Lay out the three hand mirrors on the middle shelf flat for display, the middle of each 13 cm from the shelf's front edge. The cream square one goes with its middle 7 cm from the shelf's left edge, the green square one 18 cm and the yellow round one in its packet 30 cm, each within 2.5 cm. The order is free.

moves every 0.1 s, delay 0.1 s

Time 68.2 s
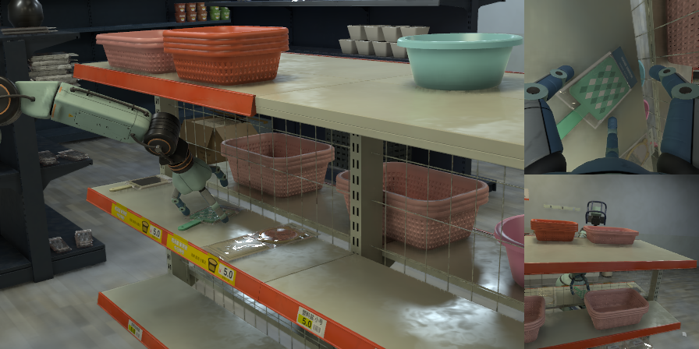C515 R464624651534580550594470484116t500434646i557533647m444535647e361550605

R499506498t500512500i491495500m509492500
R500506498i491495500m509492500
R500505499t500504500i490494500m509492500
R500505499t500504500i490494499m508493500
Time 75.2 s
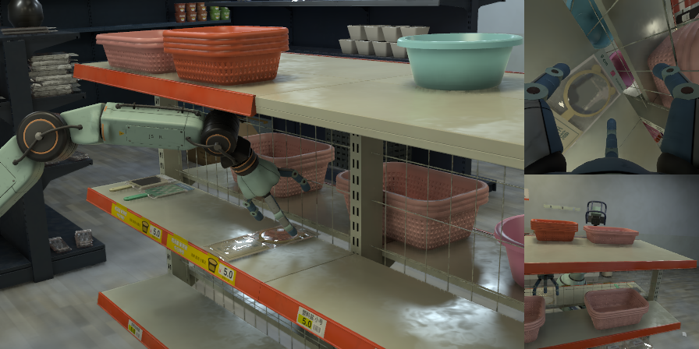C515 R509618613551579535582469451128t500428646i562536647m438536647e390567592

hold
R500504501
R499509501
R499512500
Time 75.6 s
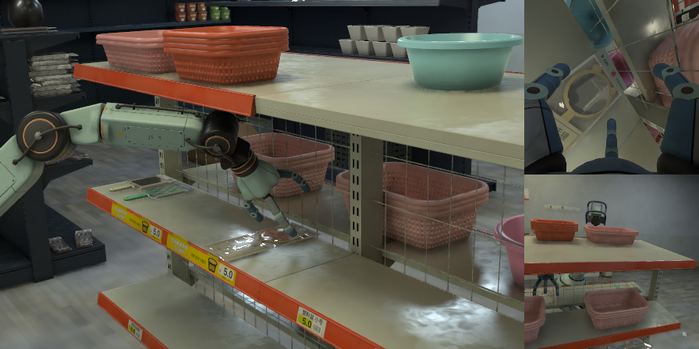C515 R508619614551579535581469451128t500428646i562536647m438536647e390567592

R499511500
R500510500
R500508500500499501500
R500505500
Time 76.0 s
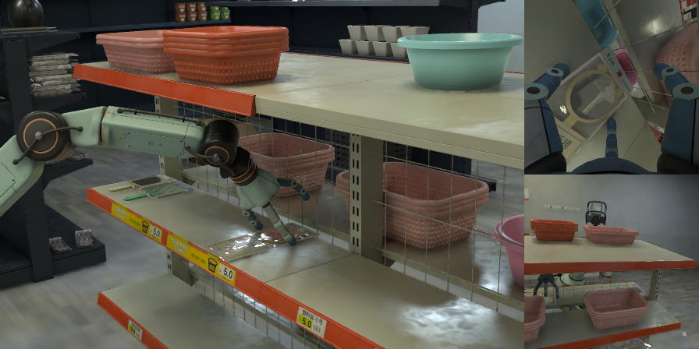C515 R508623614551579535582469451128t500428646i562536647m439537647e390568592

R500504500500500500500
hold
Rm498498500
Rt500507500i495497500m503495500
R500505500t500513500i489494500m509493500
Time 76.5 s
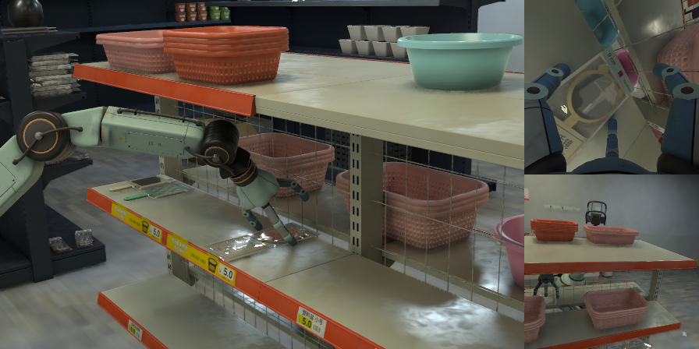C515 R508623614550579535582469451126t500429646i561535647m439537647e390567592

R499505499i489494500m509492500
R499505499i489494500m510492500
R499504498t500505500i490494500m510492500
Rt500504500i495497500m500497500
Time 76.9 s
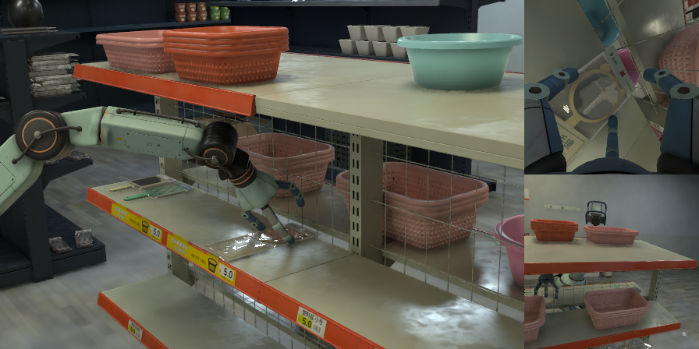C515 R507624613551579535582469451100t500441646i547527647m449533646e389567592

R500504499t500506500i496498500
Rt500497501i497498500m504494501
Rt500501501i493496500m509491501
R500501499
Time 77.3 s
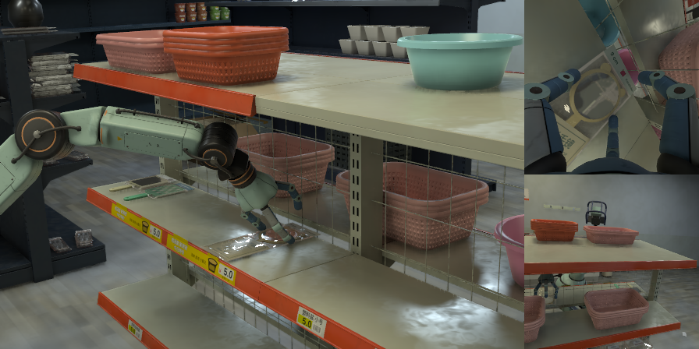C515 R507624613551579535582469451095t500442647i542524647m450533646e389567592

R500498500
R500495501
R500492500
R500494500
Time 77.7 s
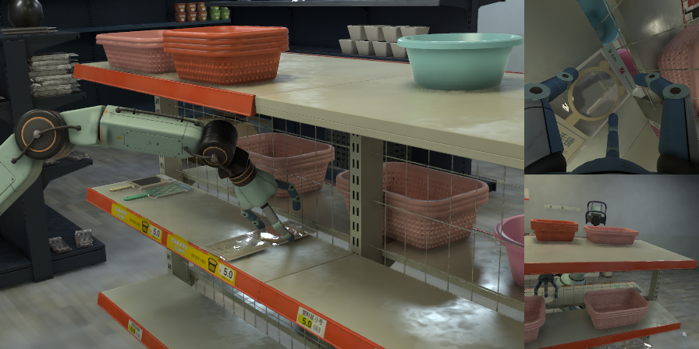C515 R507623613551579535582469451092t500439647i539522647m453531647e389567592

hold
hold
hold
R499500506501501501500
R498500513502501501500
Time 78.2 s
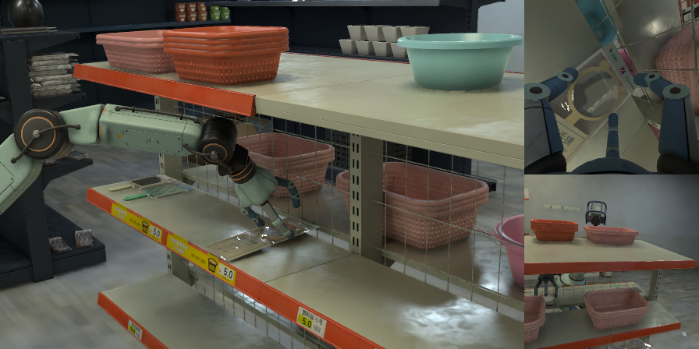C515 R507622613551579535582469451092t500439647i538522647m453531647e389566592

R493500520502501501500
R488500524501502501500
R481499531
R476500535
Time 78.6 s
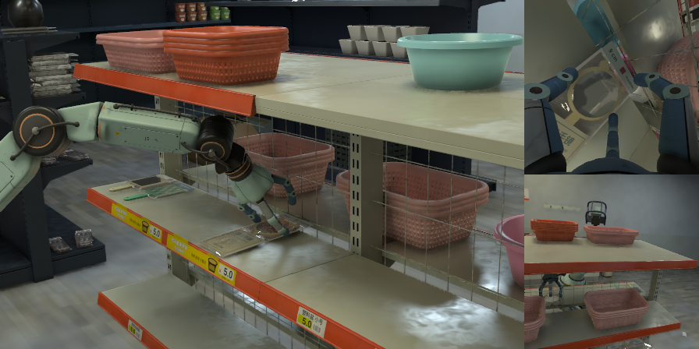C515 R503622622550579536581472449092t500439647i538522647m453531647e384563597

R474500538
R474500538
R474500538501500500500
R474500539
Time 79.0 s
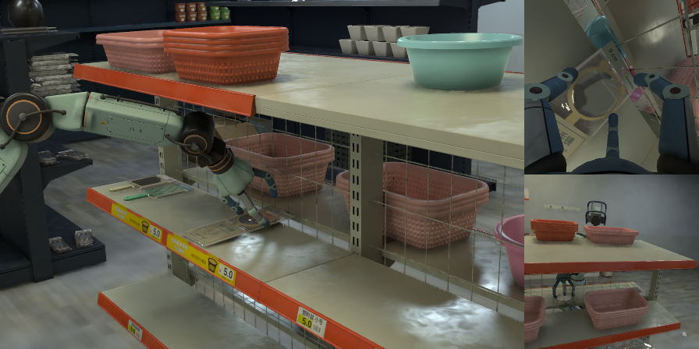C515 R493622637550579536581471449092t500439647i538522647m453531647e376559603

R473500539
R473500538
R474500538
R474500538
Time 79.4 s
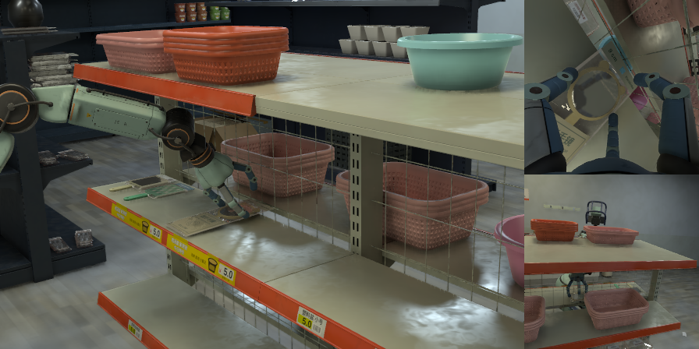C515 R481622653551578536581472448092t500439647i538522647m453531647e367555608

R474500538
R473500539
R474500538
R475500537
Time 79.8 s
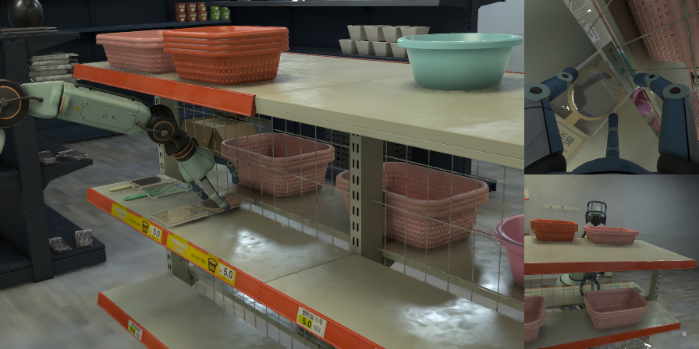C515 R467622672551578536581472448092t500439647i538522647m453531647e359553614

R477500533
R479501528501499499500
R483502521
R487502515500500500500
